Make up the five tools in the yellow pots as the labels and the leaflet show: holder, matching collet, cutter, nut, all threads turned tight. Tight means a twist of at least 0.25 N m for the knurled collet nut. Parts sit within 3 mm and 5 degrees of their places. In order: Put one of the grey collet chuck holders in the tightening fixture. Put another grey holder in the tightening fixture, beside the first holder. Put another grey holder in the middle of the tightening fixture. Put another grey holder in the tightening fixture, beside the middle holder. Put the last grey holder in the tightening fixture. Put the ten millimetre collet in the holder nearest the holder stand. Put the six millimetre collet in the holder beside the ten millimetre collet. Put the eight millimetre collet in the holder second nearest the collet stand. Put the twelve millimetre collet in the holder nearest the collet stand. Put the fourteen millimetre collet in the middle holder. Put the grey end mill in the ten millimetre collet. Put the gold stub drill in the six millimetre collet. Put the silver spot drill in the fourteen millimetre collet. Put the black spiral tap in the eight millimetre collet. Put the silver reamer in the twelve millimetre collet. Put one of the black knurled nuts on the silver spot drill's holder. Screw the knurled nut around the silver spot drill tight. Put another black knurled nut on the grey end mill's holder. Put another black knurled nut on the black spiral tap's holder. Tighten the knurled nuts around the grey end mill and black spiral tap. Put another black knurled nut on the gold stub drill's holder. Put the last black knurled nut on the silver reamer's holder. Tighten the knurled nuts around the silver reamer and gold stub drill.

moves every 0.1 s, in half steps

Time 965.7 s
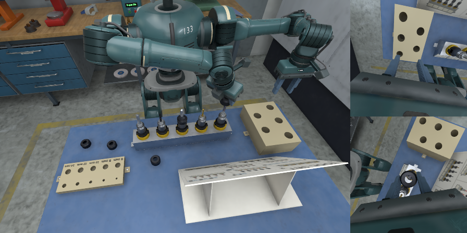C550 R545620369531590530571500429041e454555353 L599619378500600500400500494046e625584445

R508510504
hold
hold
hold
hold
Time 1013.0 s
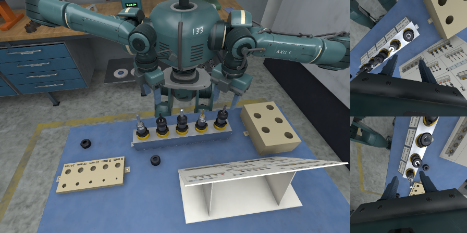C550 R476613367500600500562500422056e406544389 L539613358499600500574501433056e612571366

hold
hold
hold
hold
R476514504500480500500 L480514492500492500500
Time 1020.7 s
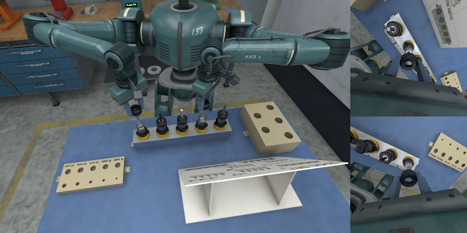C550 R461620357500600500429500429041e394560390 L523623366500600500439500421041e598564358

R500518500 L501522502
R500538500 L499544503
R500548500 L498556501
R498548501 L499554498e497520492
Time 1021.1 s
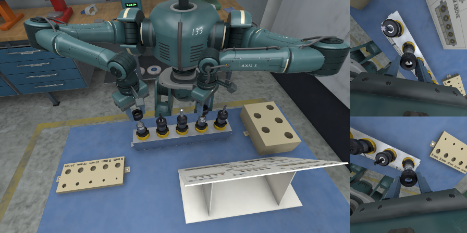C550 R461628357500600500429500429041e393563389 L523632366500600500439500421041e597568356

R500550500 L500546500
R500548500e501516491 L500536500
R500540500e502512493 L500530500
R500530500 L500524500
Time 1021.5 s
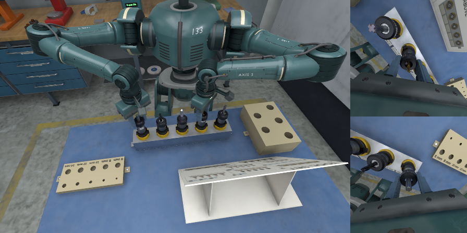C550 R461637357500600500429500429041e394567387 L523640366500600500439500421041e596572355

R500522500 L500514500
R500518500
R498512501
hold
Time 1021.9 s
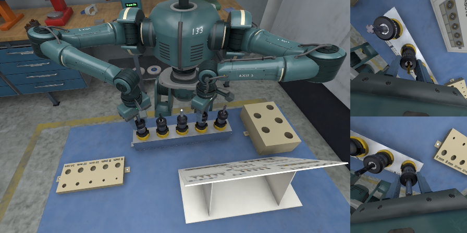C550 R461640357500600500429500429041e394569387 L523640366500600500439500421041e596573355

hold
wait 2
R498504501500544500500 L498506501500544500500
R498504501500588500500e504494499 L498506501502588499500
R498504501500606500500 L498506501501606497500
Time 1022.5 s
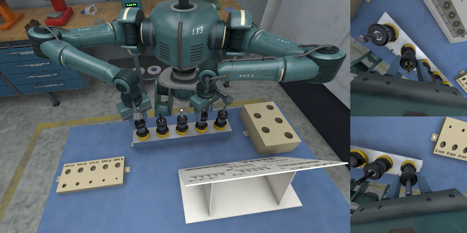C550 R461640357500600500411500454041e394568387 L523640366499600500418500443041e597573355

R498504501500608500500 L498506501501608497500
R498504501500610500500e504490499 L498506501501610497500e497504499
R498504501500608500500 L500506500502608499500
R498504501500610500500 L500506500502610499500
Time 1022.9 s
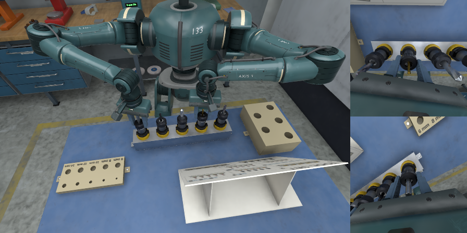C550 R461640357500600500405500531041e394566387 L523640366499600500402499519041e597574355

R498504501500610500500e504490501 L500506500501610497500
R500504500500608500500 L498506501499608498500e493500498
R500504500500610500500 L498506501499610498500
R500504500498610501500 L500506500501610497500
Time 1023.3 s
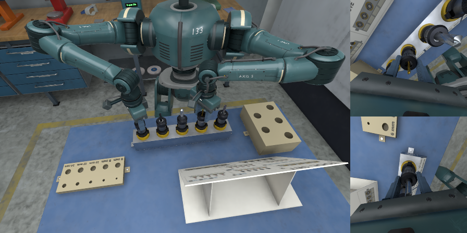C550 R461640357500600500457500590041e395564387 L523641366499600500445500584041e597574355

R500504500498608501500 L500506500501608497500
R500504500500608500500e504488501 L500506500499608498500e497502499
R500504500500608500500 L500506500499608498500
R500504500498610501500 L500506500499610498500
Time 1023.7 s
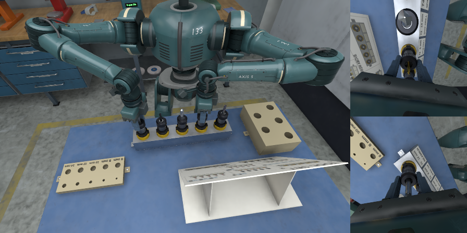C550 R461640357500600501535500594041e396563387 L523641366500600500522500598041e597575355

R500502500498608501500 L500506500499608498500e499504498
R500502500498610501500 L500506500499610498500
R500502500498610501500e506486500 L500504500499610498500
R500502500498610501500 L500504500500610500500
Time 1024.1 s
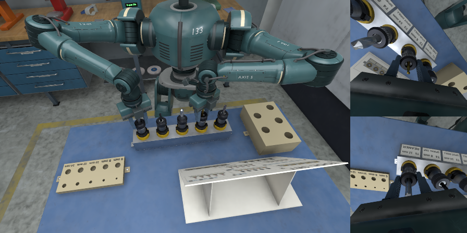C550 R461640357500600500592500540041e396561387 L523641366500600500585500553041e597576355

R500502500498608501500e506484500 L500504500502610499500e498500501
R500502500498608501500 L498504501499610498500
R500502500500608500500 L498504501499610498500
R500502500500610500500e509484501 L498504501500610500500
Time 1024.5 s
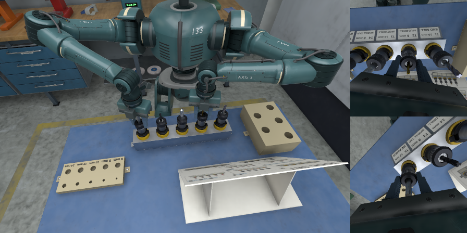C550 R461641357500600500593500462041e397558387 L523641366500600500597500476041e596576355

R500502500500610500500 L500504500502610499500
R500502500498606501500 L500504500500608500500e498502501
R498502501498608501500 L500504500500610500500
R498502501500608500500 L498504501500610500500
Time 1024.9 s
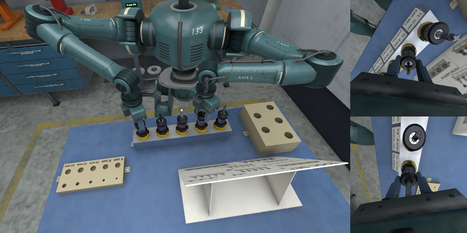C550 R461641357500600500546500411041e399555388 L523641366500600500559500419041e597577355

R500502500500602500500e513482500 L498504501502602499500e497500499
R500502500500564500500 L498504501500566500500
hold
R498502501500504500500
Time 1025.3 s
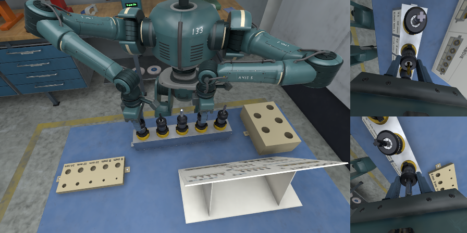C550 R461641357500600500490500401041e401552388 L523641366500600500504500400041e597577355

hold
hold
R500500500500500500500 L500500500500500500500
hold
hold
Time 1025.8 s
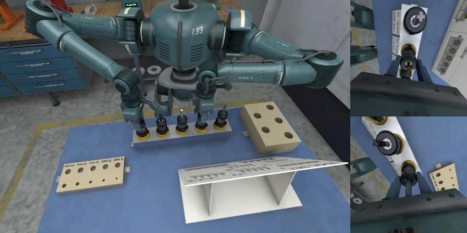C550 R461641357500600500489500401041e401552388 L523641366500600500504500400041e597577355

hold
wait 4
R500500500500500500510 L500500500500500500510
R500500500500500500509 L500500500500500500509
hold
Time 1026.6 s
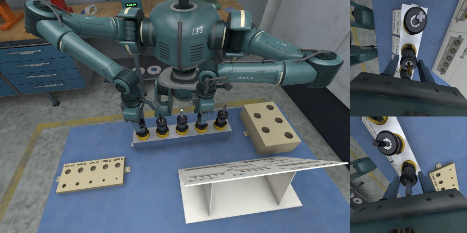C550 R461641357500600501489501401050e401552388 L523641366500600500504501400050e597577355

hold
hold
R500500500498470501500 L500502500500472500500
R498502501499426503500 L498504501498428501500
R498502501501398502500 L498504501498398501500
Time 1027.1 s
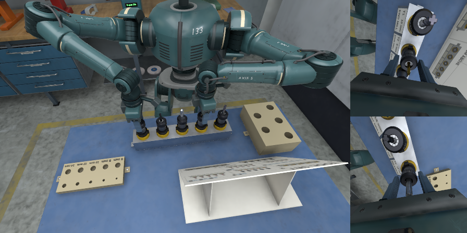C550 R461641357500600500514500401050e400553388 L523641366500600500528500404050e597577355

R500502500502390499500 L500502500500390500500e496496499
R500500500500390500500 L500500500500390500500
R500500500500390500500e496510499 L500500500498390501500
R500500500501390502500 L500500500499388503500
